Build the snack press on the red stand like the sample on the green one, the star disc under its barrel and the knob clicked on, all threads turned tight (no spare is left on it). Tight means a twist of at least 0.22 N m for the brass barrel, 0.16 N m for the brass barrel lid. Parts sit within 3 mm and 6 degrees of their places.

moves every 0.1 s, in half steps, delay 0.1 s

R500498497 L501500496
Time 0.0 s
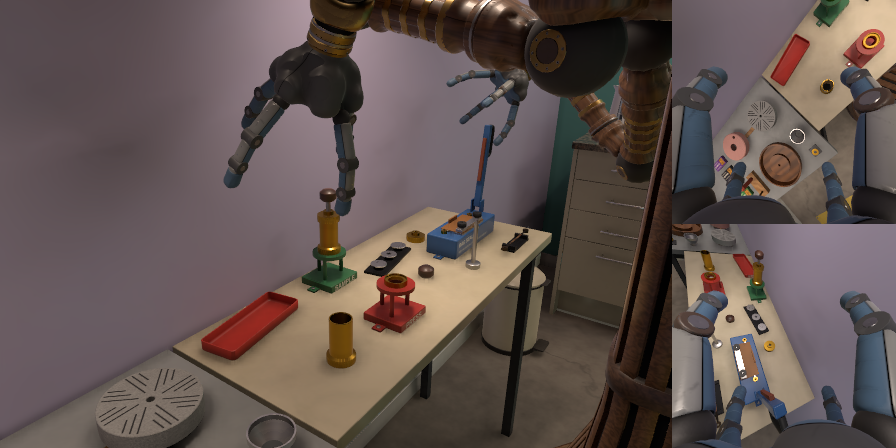C521 R603563638421556474495537593195t500390679i609500679m500609679r391500679e705591592 L485548440469590531569499573195t500610679i610500679m500390679r390500679e513490521

R500494497 L501496496
R501484496e499486502 L500486497e505490504
R501470496e499472502 L500474497e505476504
R501460496e499462502 L501462496e503466502
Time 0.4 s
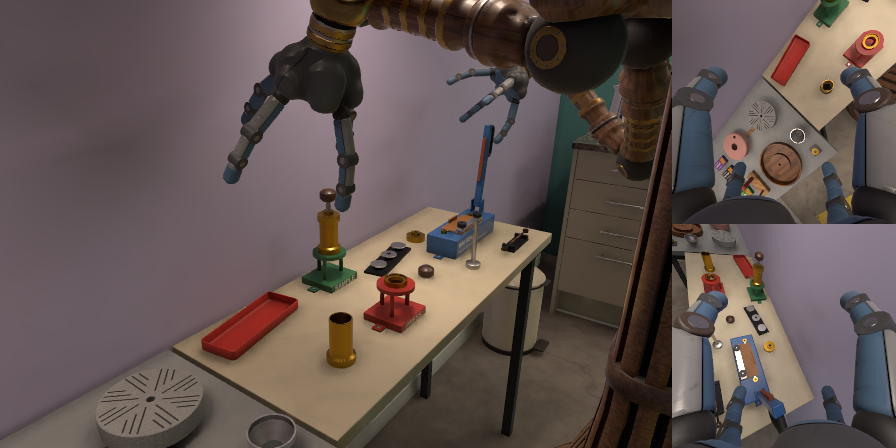C521 R603560638421556473495537593195t500390679i609500679m500609679r391500679e705590592 L485546441469590531569499573195t500610679i610500679m500390679r390500679e513488521

R501450496e499456507 L501452496e505460504
R501448496e501454508 L501450496e505456504
R500454497e499456504 L501456496e505460504
R500458497e497460500 L500462497e503464502
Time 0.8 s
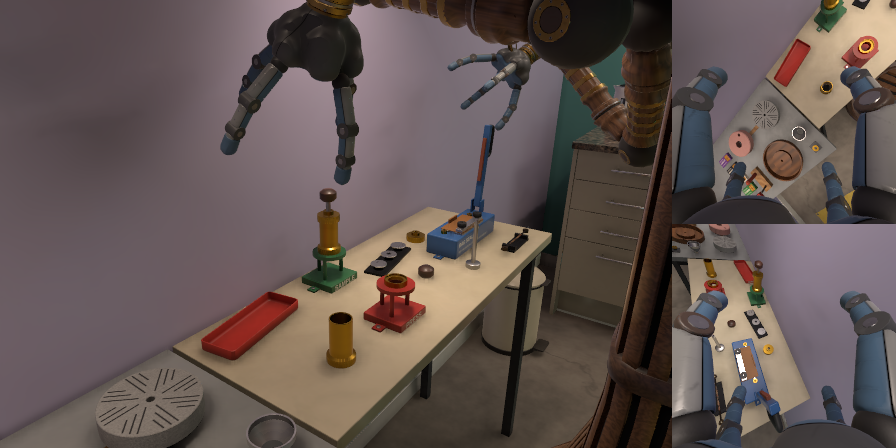C521 R603550638421556474495537593195t500390679i609500679m500609679r391500679e705580593 L485535440469590530569499573195t500610679i610500679m500390679r390500679e513479521

R500460497e497460500 L500462497e503464505
R501460496e499460502 L501460496e505462504
R501458496e499460502 L501460496e503462502
R501458496e499458502 L501460496e503464502
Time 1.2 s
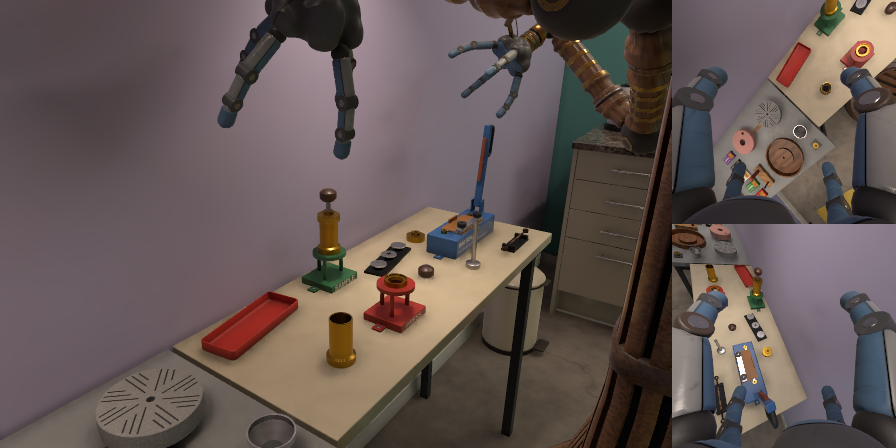C521 R603541638421556473495537593195t500390679i609500679m500609679r391500679e705571593 L485527440469590530569499573195t500610679i610500679m500390679r390500679e513470521

R500456497e498458503 L501460496e505462504
R500456497e498458503 L501460496e505462504
R501458496e499458502 L501460496e505462504
R501460496e497460500 L501460496e505464504
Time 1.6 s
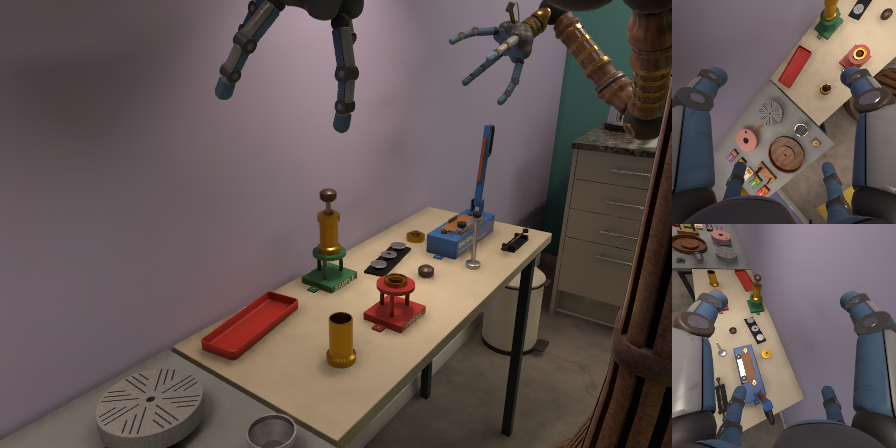C521 R603532638421556473495537593195t500390679i609500679m500609679r391500679e705562593 L485518440469590530569499573195t500610679i610500679m500390679r390500679e513461521

R501462496e496462499 L501464496e503466505
R500470497e497466495 L501474496e503472505
R500484497e497480498 L500486497
L500496497
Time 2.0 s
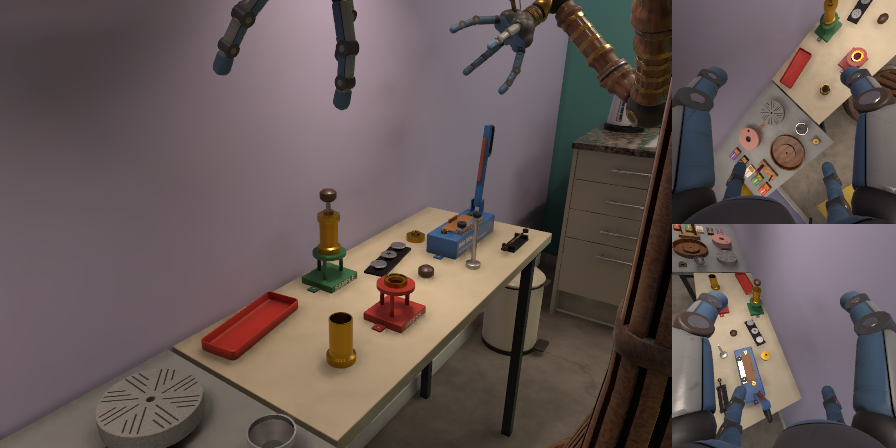C521 R603525638421556474495537593195t500390679i609500679m500609679r391500679e705554592 L485511440469590530569499573195t500610679i610500679m500390679r390500679e513453521

hold
hold
hold
hold
B496502504
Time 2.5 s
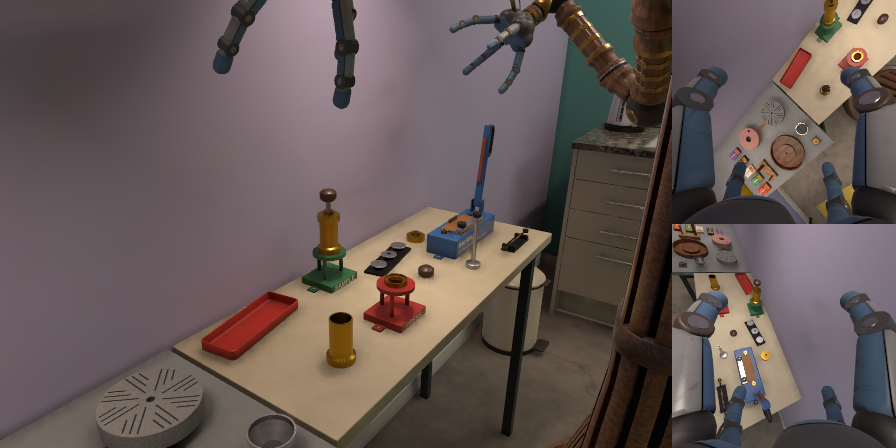C521 R603525638421556473495537593195t500390679i609500679m500609679r391500679e705553592 L485511441469590530569499573195t500610679i610500679m500390679r390500679e513452521

B485508514
B470515527
B459520537
B453523542
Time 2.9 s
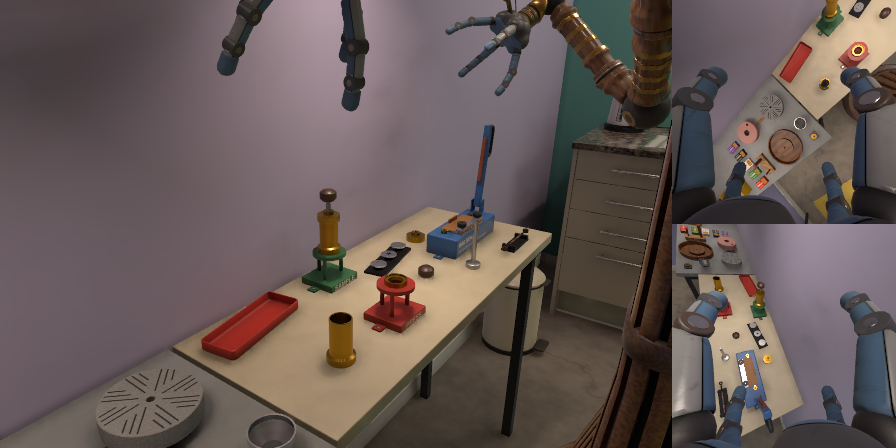C521 R598526632423556470491538592195t500390679i609500679m500609679r391500679e702553588 L489511430468591528565499576195t500610679i610500679m500390679r390500679e514452509

B453523541
B460520535
B472513526
R495510519 B487506513
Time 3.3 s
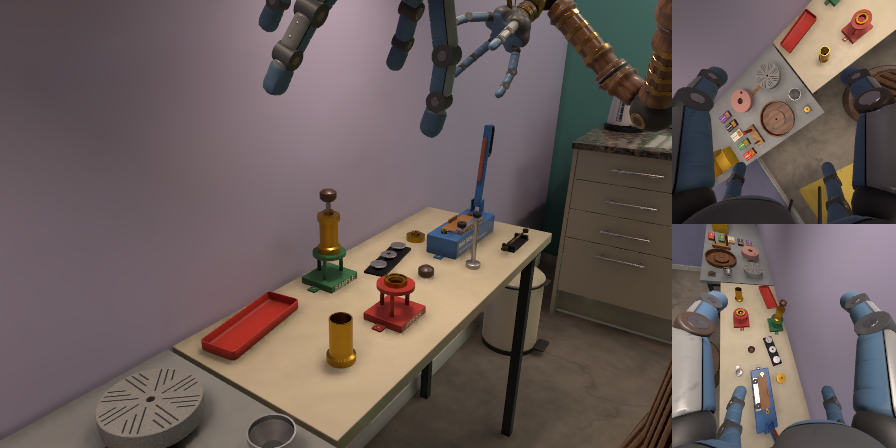C521 R590524601427556461480536591195t500390679i609500679m500609679r391500679e697553575 L506511387464590526556498583195t500610679i610500679m500390679r390500679e520452474

hold
hold
hold
hold
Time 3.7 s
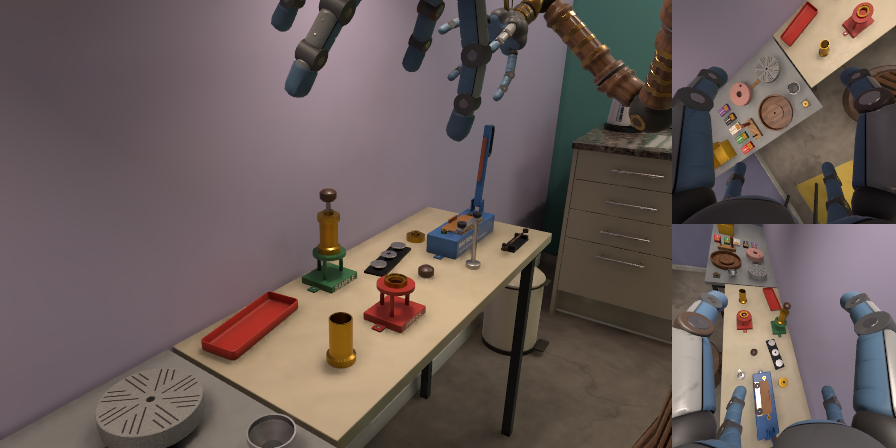C521 R588526601428556459478537590195t500390679i609500679m500609679r391500679e696553574 L508511385464590524554499584195t500610679i610500679m500390679r390500679e522452469

hold
hold
hold
hold
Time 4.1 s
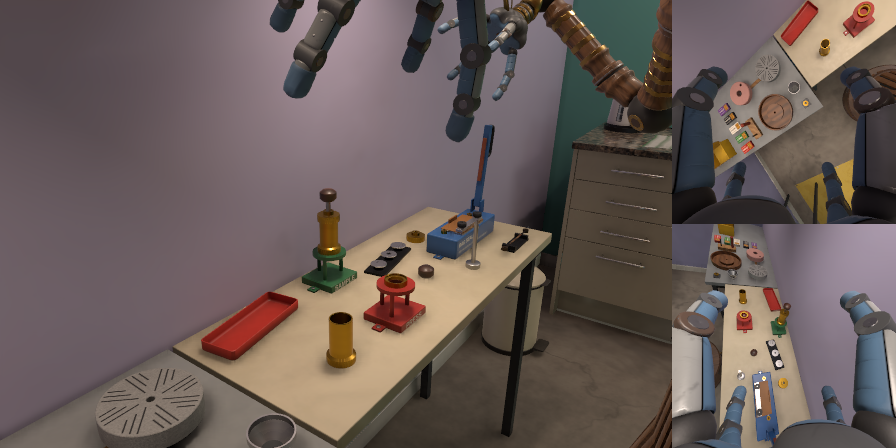C521 R588525599428556459478537590195t500390679i609500679m500609679r391500679e696553573 L509511383464590524554499584195t500610679i610500679m500390679r390500679e521452468

hold
R493514497t500501500i499500500m500499500r501500500
R488528490t500507500i494500500m500494500r506500500 L502500494
R478544485502498501500t500512500i488500500m500488500r512500500
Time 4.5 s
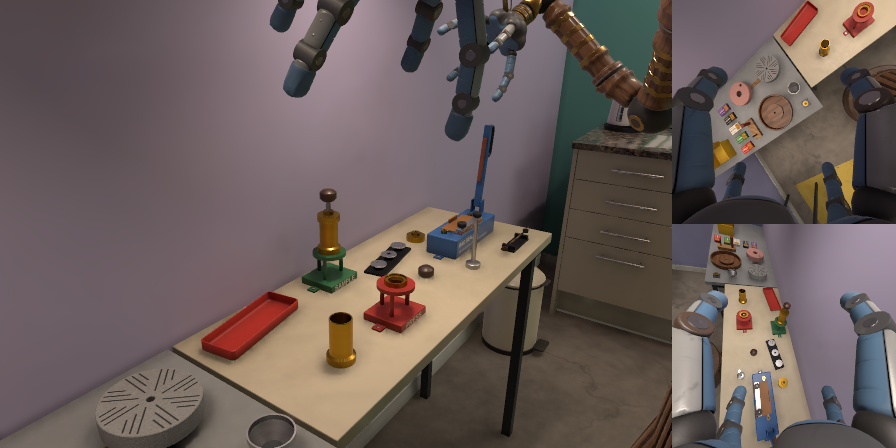C521 R588527600428556459478537590195t500391679i609500679m500609679r391500679e696554573 L509511384464590524554499584195t500610679i610500679m500390679r390500679e522452469

R473558483503498502500t500511500i489500500m500489500r511500500
R467572484504498501500t500508500i489500500m500489500r511500500
R463580486t500505500i489500500m500489500r511500500e479534463
R462582487507498498500t500505500i489500500m500489500r511500500e479526468
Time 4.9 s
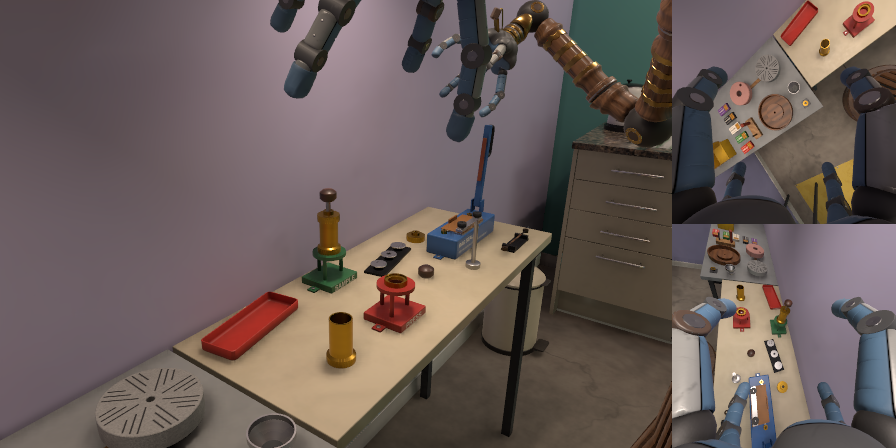C521 R581539597428555459476536590172t500404679i596500679m500596679r404500679e691562565 L509511384464590524554499584195t500610679i610500679m500390679r390500679e521452468

R463582486511498493500t500506500i489500500m500489500r511500500e479522475
R463580483512498489500t500507500i489500500m500489500r511500500e478514485
R461578482515498484500t500508500i489500500m500489500r511500500
R461576482516498480500t500508500i489500500m500489500r511500500
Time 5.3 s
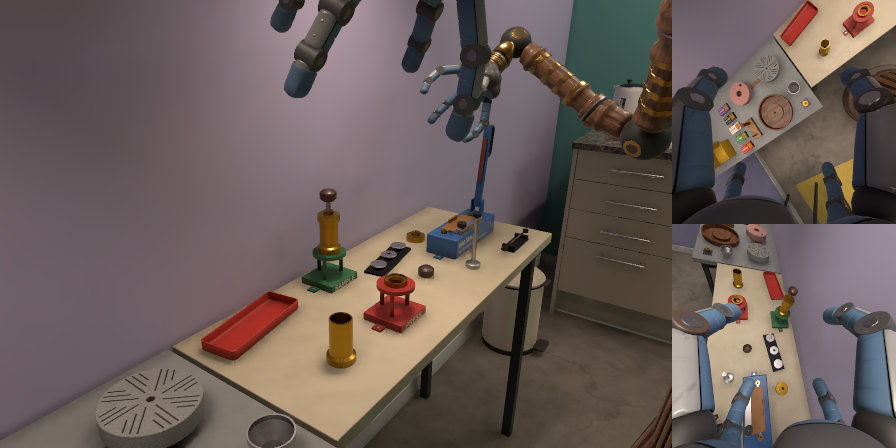C521 R573559595431561461476531592151t500411679i582500679m500582679r418500679e686567559 L509511384464590524554499584195t500610679i610500679m500390679r390500679e522452468

R463578483516496480500t500509500i489500500m500489500r511500500
R461578484517496478500t500509500i488500500m500488500r512500500e480496515
R461578484519498477500t500509500i488500500m500488500r512500500e480492522
R463576486519496477500t500509500i488500500m500488500r512500500
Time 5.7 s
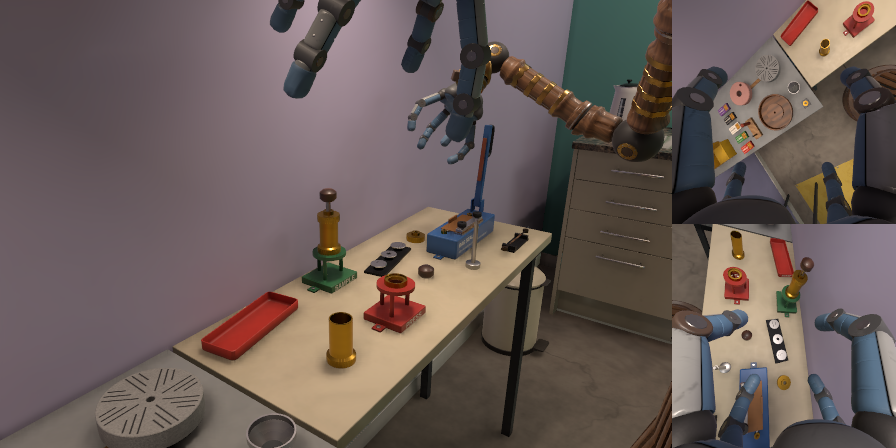C521 R564577592442575467477524594126t500423679i568500679m500568679r432500679e682567560 L509511384464590524554499584195t500610679i610500679m500390679r390500679e522452468

R464576484519496477500t500511500i488500500m500488500r512500500
R463574483520496475500t500512500i487500500m500487500r513500500
R463576483520496475500t500512500i487500500m500487500r513500500e457482532
R460578483517496475500t500513500i487500500m500487500r513500500e451480532
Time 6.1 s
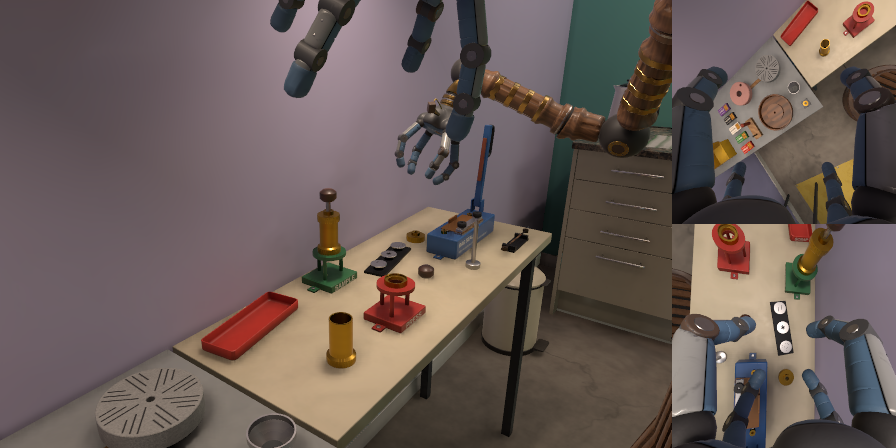C521 R556595590459588476477515596098t500436679i554500679m500554679r446500679e675566565 L509511384464590524554499584195t500610679i610500679m500390679r390500679e522452468

R461578484517496475500t500513500i493500500m500493500r507500500e443482529
R463578483517496475500t500513499i494500499m500494499r506500499e437484524
R464578484516496477500t500513499i496500499m500496499r504500499e433486520
R464578484516496480500t500506498i487500496m500488496r513500496e429486515
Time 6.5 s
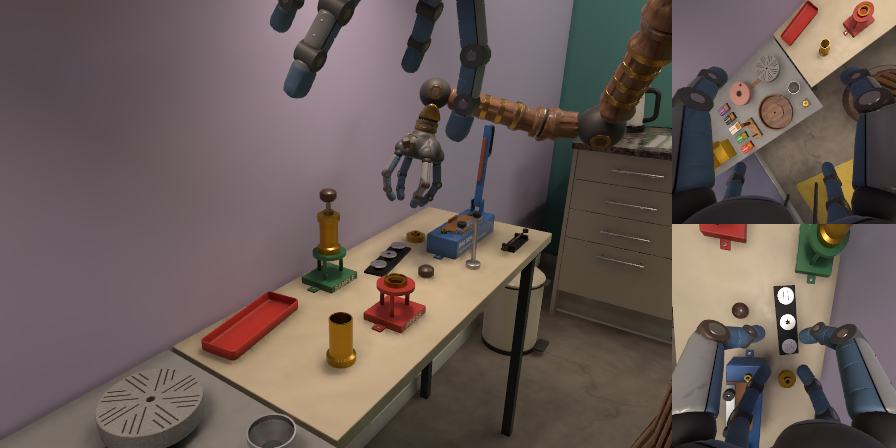C521 R548614587478597487476508597071t500452679i542500679m500542679r458500679e663562571 L509511384464590524554499584195t500610679i610500679m500390679r390500679e521452468

R464578484515496481500t500501500i498500500m500498500r502500500e426486510
R467576484511496483500t500500501e428488504
R472570488508498486500t500510497i490500496m500490496r510500496e434490499
R479558491507498491500t500501501i502500501m500502501r498500501e447492496
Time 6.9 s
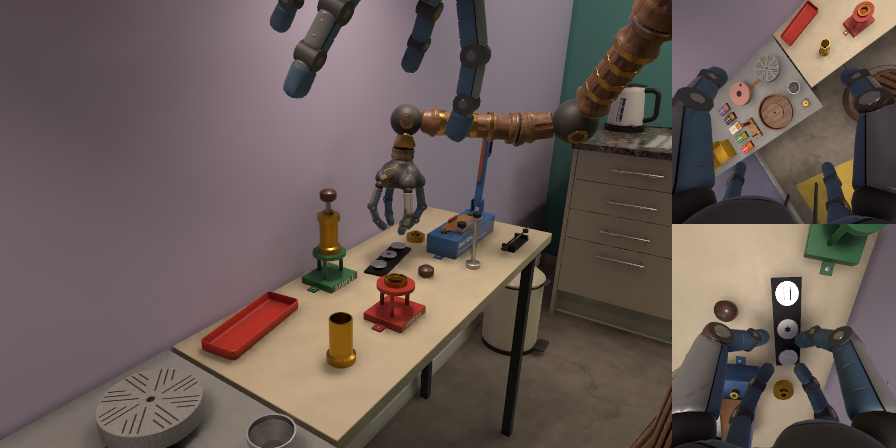C521 R540632585494600496473503596060t500458679i537500678m500537678r463500678e648559573 L509511384464590524554499584195t500610679i610500679m500390679r390500679e521452468

R486546492507498495500t500502499i498500499m500498499r502500499
R492532494504500498500t500497502i507500503m500507503r493500503
R500518497
R501508498
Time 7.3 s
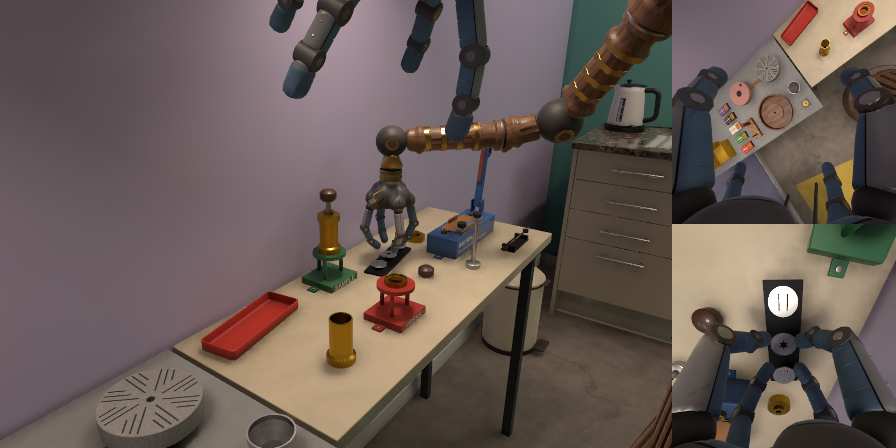C521 R536643584500600500472500596054t500462678i535500677m500535677r465500677e640558572 L509511384464590524554499584195t500610679i610500679m500390679r390500679e521452468

R501502498500500500500
Ri501500500r499500500
hold
hold
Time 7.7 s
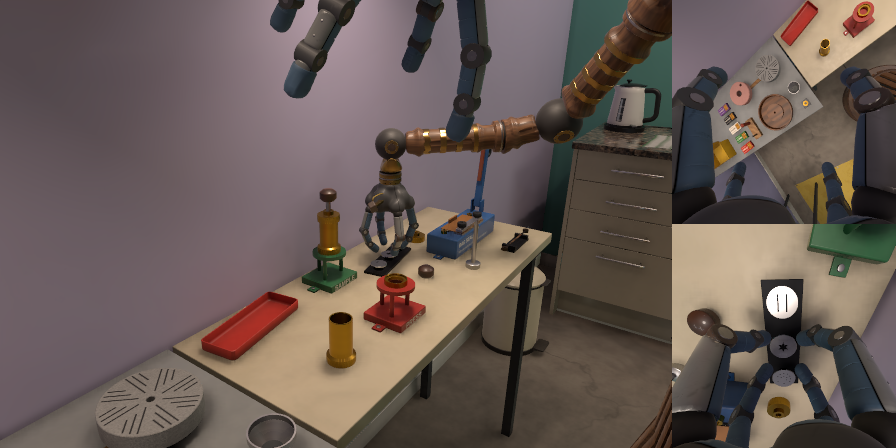C521 R536644584500600500472500596058t500461679i538500679m500538679r462500679e639558572 L509511384464590524554499584195t500610679i610500679m500390679r390500679e521452468

hold
R504496495
hold
R502496497
hold
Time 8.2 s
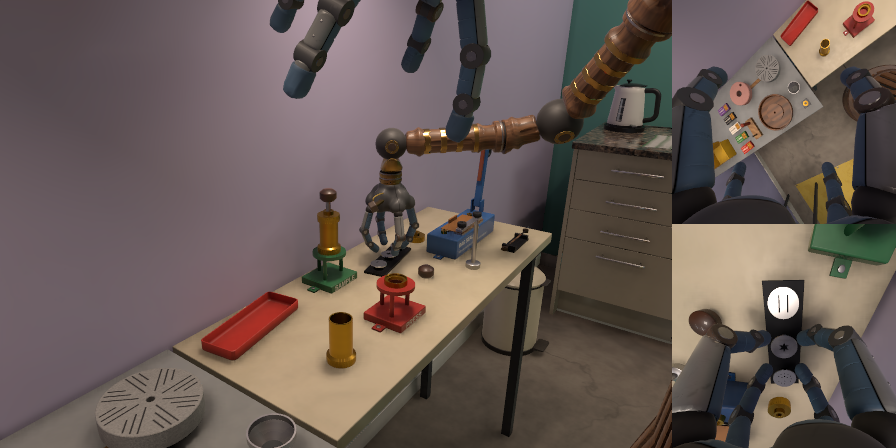C521 R537644583500600500472500596058t500461679i539500679m500538679r461500679e640559572 L509511384464590524554499584195t500610679i610500679m500390679r390500679e521452468

R501498498
hold
R501502498
R501512498
R501520498
R502520497
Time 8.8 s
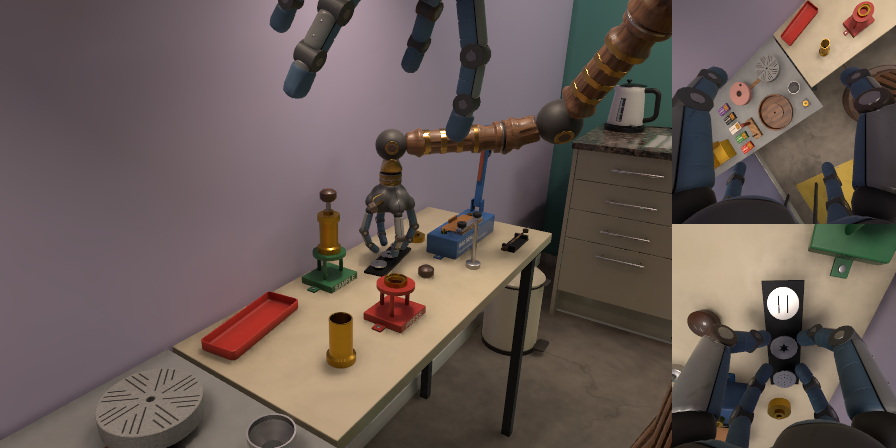C521 R536646583500600500472500596058t500461679i539500679m500538679r461500679e639559571 L509511384464590524554499584195t500610679i610500679m500390679r390500679e521452468

R502516497
R501512498
R501506498
R501502498
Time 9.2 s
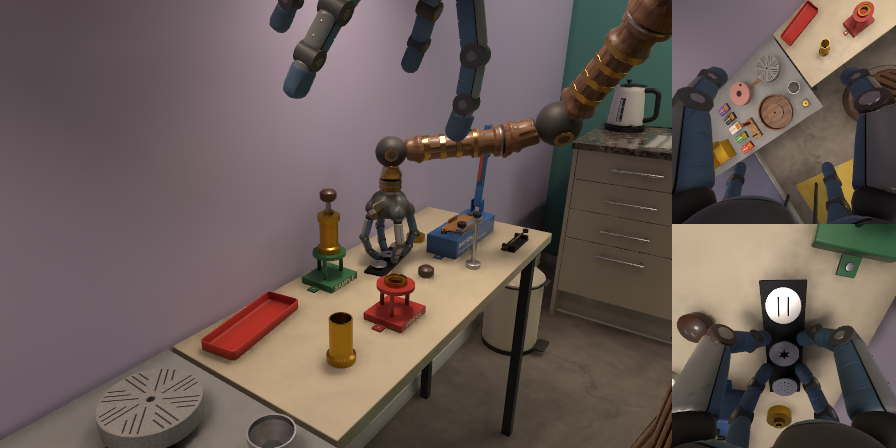C521 R536650583500600500472500596058t500461679i539500679m500538679r461500679e638560570 L509511384464590524554499584195t500610679i610500679m500390679r390500679e521452468

hold
hold
Rt500503500i497500500m500497500r503500500
Rt500505500i495500500m500495500r505500500
Rt500505500i495500500m500495500r505500500
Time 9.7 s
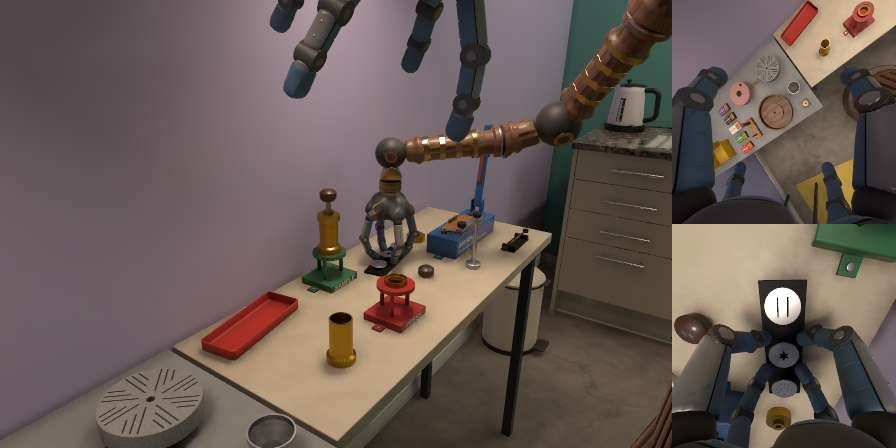C521 R536650583500600500472500596055t500462679i538500679m500537679r463500679e638560570 L509511384464590524554499584195t500610679i610500679m500390679r390500679e521452468

Rt500505500i495500500m500494500r505500500
Rt500502499i497500499m500497499r503500499
Rt500505498i493500497m500493497r507500497
Rt500501500i499500500m500499500r501500500
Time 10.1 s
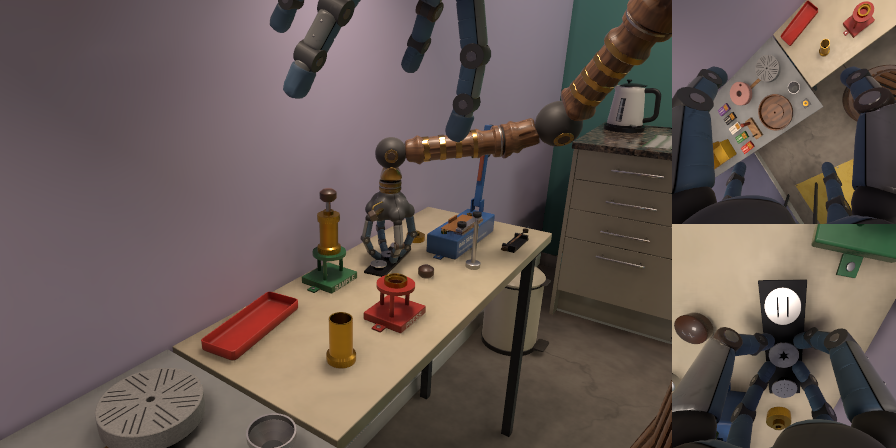C521 R536650583500600500472500596043t500468678i531500678m500531678r469500678e638560570 L509511384464590524554499584195t500610679i610500679m500390679r390500679e521452468

Rt500503499i496500499m500496499r504500499
Rt500505498i492500497m500492497r508500497
Rt500506497i491500496m500491496r509500496
hold
Rt500505498
R502494497
R502480497e498492509
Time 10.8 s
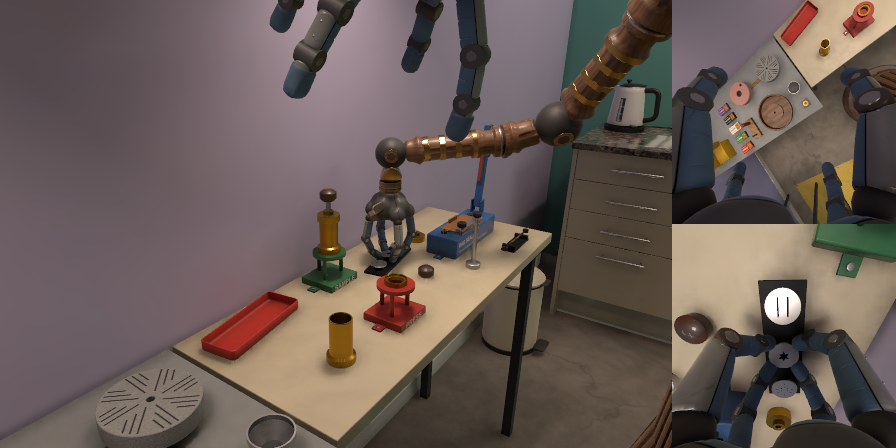C521 R536650583500600500472500596039t500470678i529500678m500528678r471500677e638560570 L509511384464590524554499584195t500610679i610500679m500390679r390500679e521452468

R502464494r507500497e501490511
R501450480e502494507
R500442459e502498501
R500444433e499504494
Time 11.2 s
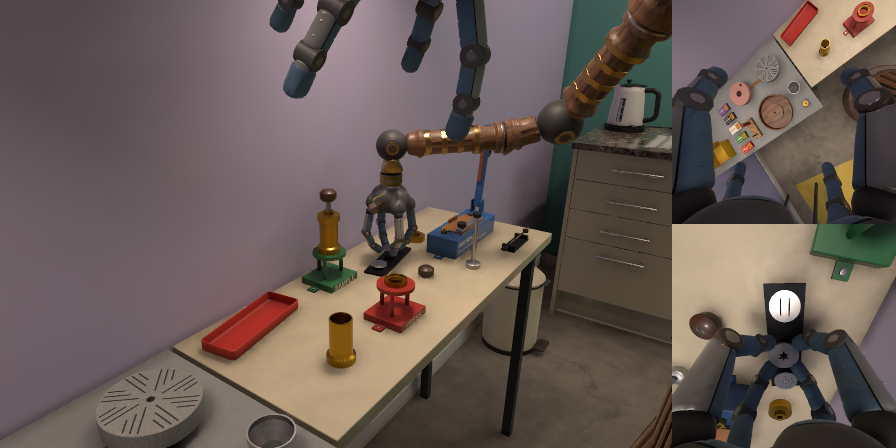C521 R536643581500600500472500596039t500470678i529500678m500528678r471500677e640559571 L509511384464590524554499584195t500610679i610500679m500390679r390500679e521452468

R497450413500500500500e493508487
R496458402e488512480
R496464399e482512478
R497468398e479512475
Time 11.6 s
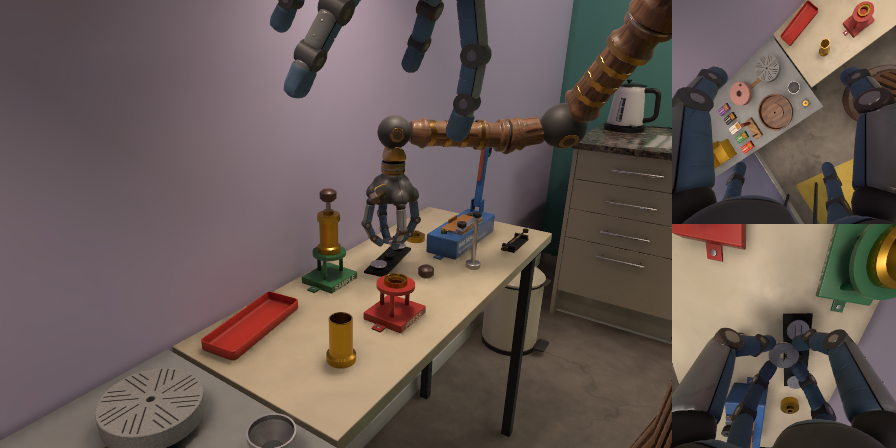C521 R536632564499600500472500596039t500470678i529500678m500528678r471500677e641561568 L509511384464590524554499584195t500610679i610500679m500390679r390500679e521452468

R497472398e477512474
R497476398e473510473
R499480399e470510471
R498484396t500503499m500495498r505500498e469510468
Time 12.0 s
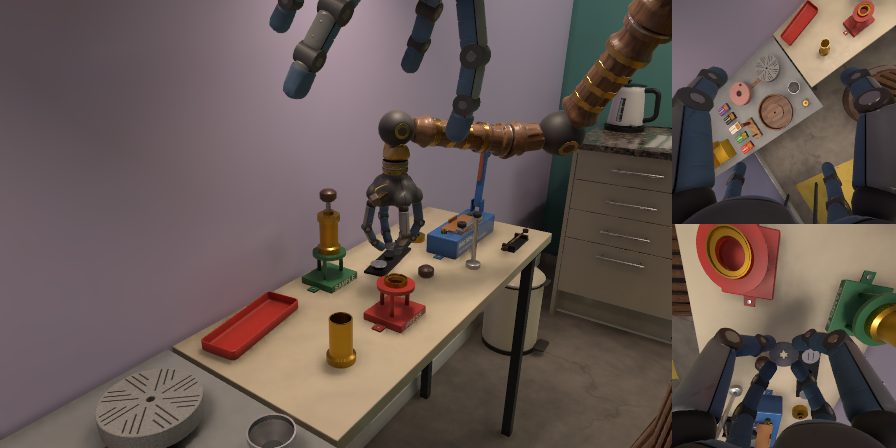C521 R534626542500600500472500596033t500473677i526500676m500525676r474500676e637564562 L509511384464590524554499584195t500610679i610500679m500390679r390500679e521452468

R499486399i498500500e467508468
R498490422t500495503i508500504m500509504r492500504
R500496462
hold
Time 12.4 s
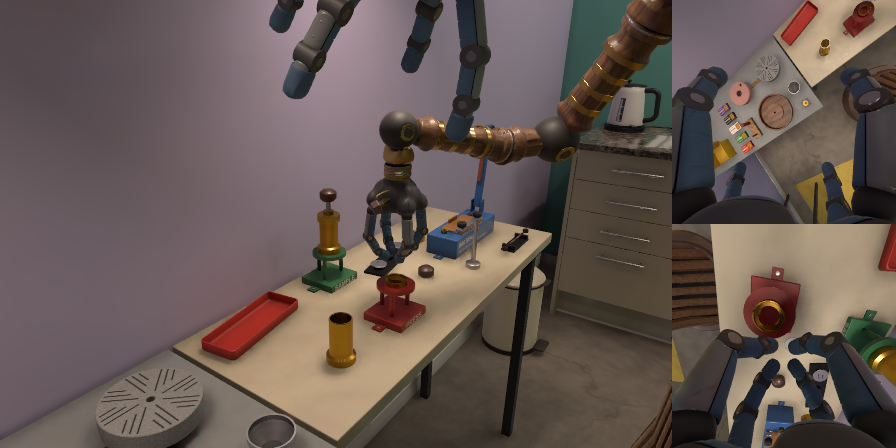C521 R534623521500600501472499596029t500474677i523500676m500522675r477500675e631567556 L509511383464590524554499584195t500610679i610500679m500390679r390500679e521452468

R503500502
R503498500500500500500t500498501i503500501m500502501r498500501
Rt500486505i520500507m500514505r481500506
Rt500466507i559500507m500534508r441500507
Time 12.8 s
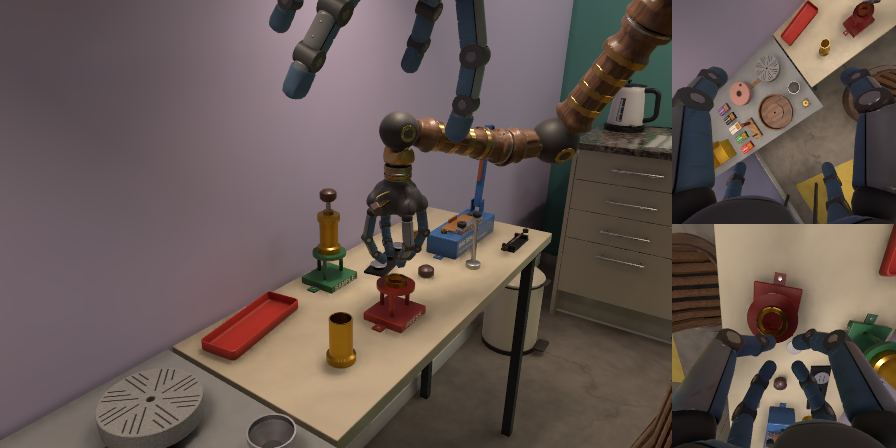C521 R534623520500600500472500596041t500470679i530500678m500530678r470500679e631567555 L509511384464590524554499584195t500610679i610500679m500390679r390500679e521452468

Rt500442504i584500495m500557504r415500495
Rt500442498i593500472m500556499r406500473
Rt500464496m500539496
Rt500478494i532500480m500527493
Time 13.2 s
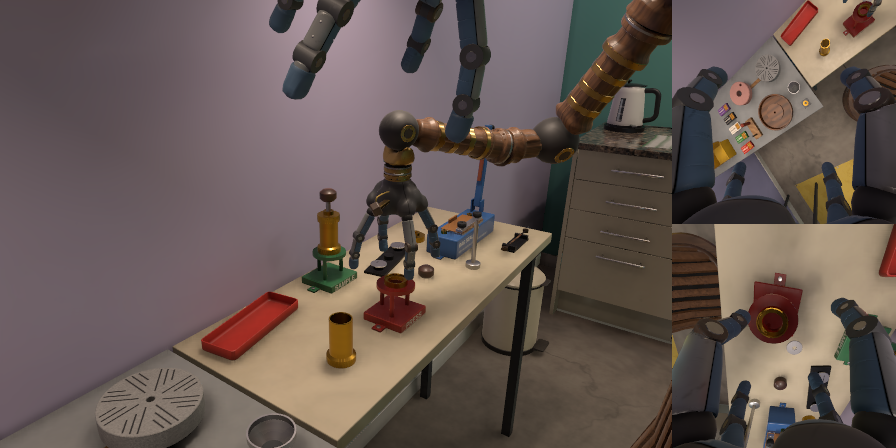C521 R533623520500600500472500596150t500413685i613500678m500582686r387500679e631567555 L509511383464590524554499584195t500610679i610500679m500390679r390500679e521452468

Rt500489496i511500492r489500491
Ri504500497
Rt500496498
Rt500497499
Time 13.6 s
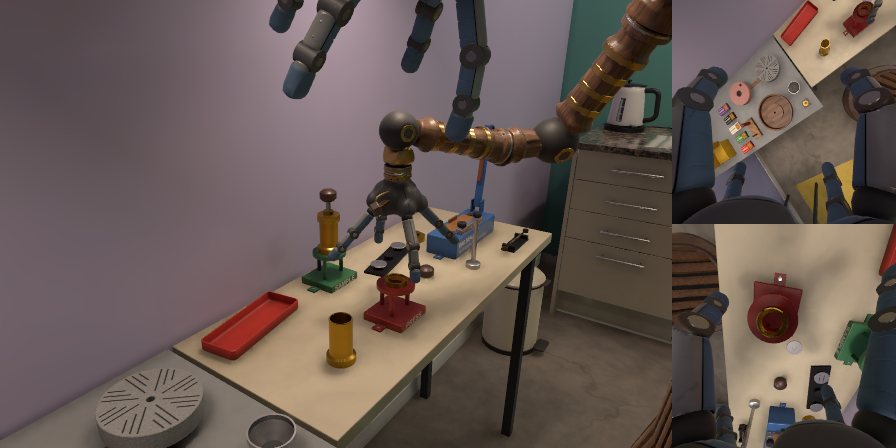C521 R533623520500600500472500596195t500391680i646500657m500608679r354500658e631567555 L509511383464590524554499584195t500610679i610500679m500390679r390500679e521452468

R503494500500498500500t500507500m500497500
R503474500500492500500t500514500m500491500
R502452501500486500500m500488500
R502432501500480500500t500509500m500489500e476474530
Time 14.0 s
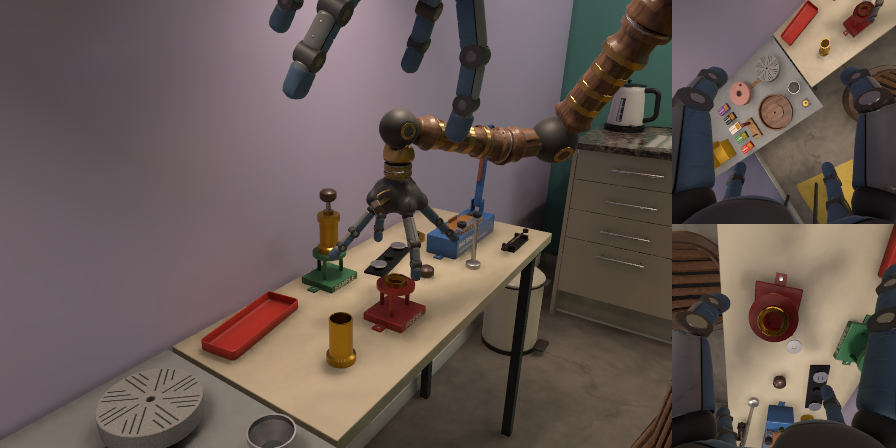C521 R533621520500600500470500595188t500397679i646500658m500605679r353500657e630566556 L509511383464590524554499584195t500610679i610500679m500390679r390500679e521452468

R502420501500474500500t500506500m500489500e466452555
R503412502500468500500t500505500m500489500e460438566
R503408505500464500500t500505500m500489500e461442556
R503406505498460499500t500506500m500489500e462446544
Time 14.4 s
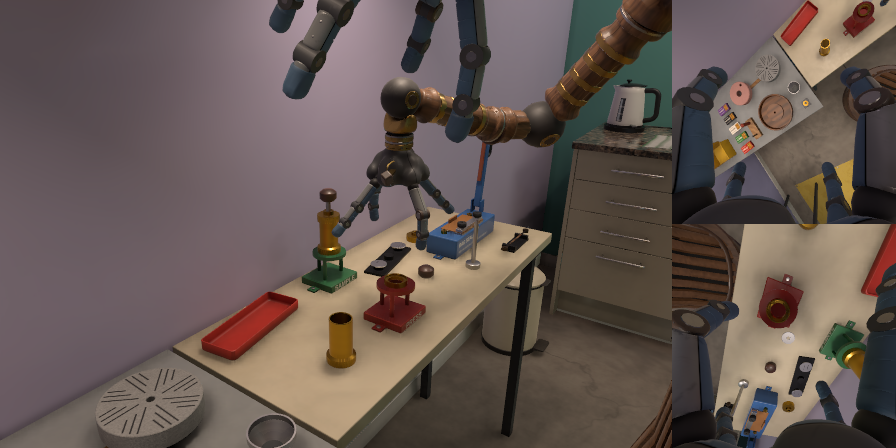C521 R533604520499600501452499588163t500408679i646500658m500590679r353500657e624557566 L509511383464590524554499584195t500610679i610500679m500390679r390500679e521452468

R502404507498458499500t500507500m500489500e462444538
R504406511500458497500t500508500m500489500e464444538
R503414515500458497500t500508500m500489500e468444536
R502432520500464500500t500508500m500488500e478438544
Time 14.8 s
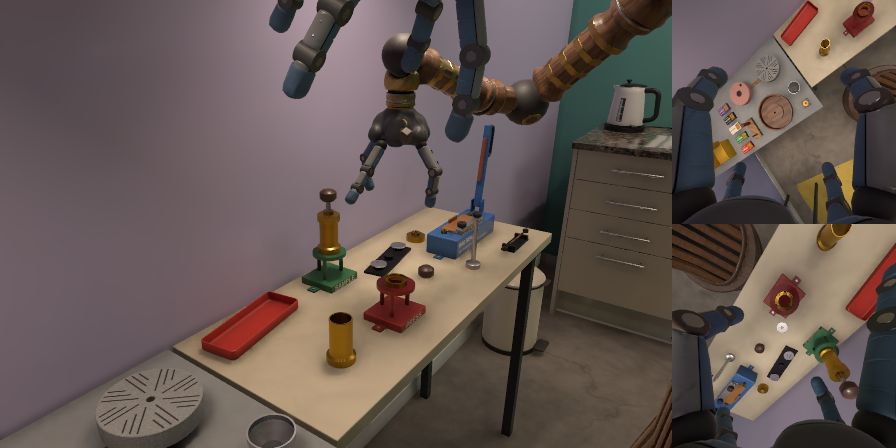C521 R534584522499600501427499568141t500416679i646500658m500577679r353500657e617546575 L509511384464590524554499584195t500610679i610500679m500390679r390500679e521452468

R504452527500472500500t500508500m500488500e488432550
R506488531498474499500t500508500m500488500e503438551
R505522532498472499500t500508500m500488500e514448547
R503552531500466500500t500510500m500488500e516446544
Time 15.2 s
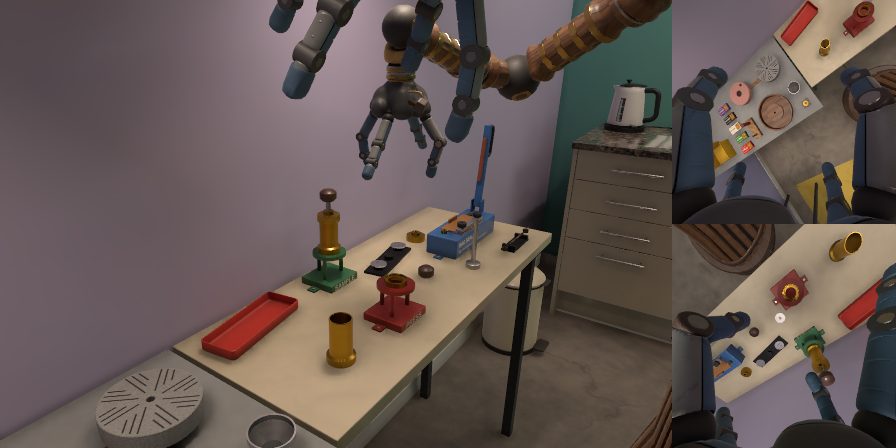C521 R534574527499600501412499548117t500426679i646500658m500563679r353500657e616532586 L509511383464590524554499584195t500610679i610500679m500390679r390500679e521452468

R505572529500458500500t500512500m500487500e519462533
R505584522498454499500t500512500m500487496e519492515
R503588515500454500500t500512500m500487491e516510502
R503590512500454500500t500513500m500489488e512514497
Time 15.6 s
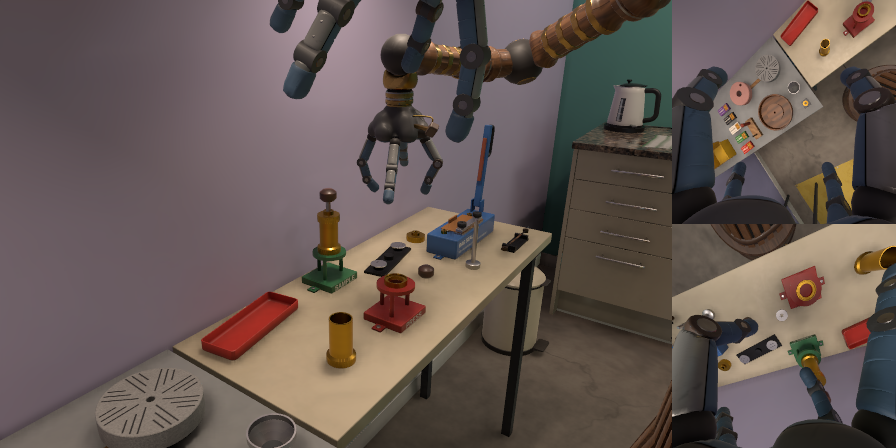C521 R535589534500600500402500518088t500440679i646500658m500547678r353500657e620525593 L509511384464590524554499584195t500610679i610500679m500390679r390500679e521452468

R504592511500454500500t500513497m500495493e513526490
R504592508499454502500t500513491m500496494e511530486
R502592507499454502500t500511489m500498497
R502594504500456503500t500505494
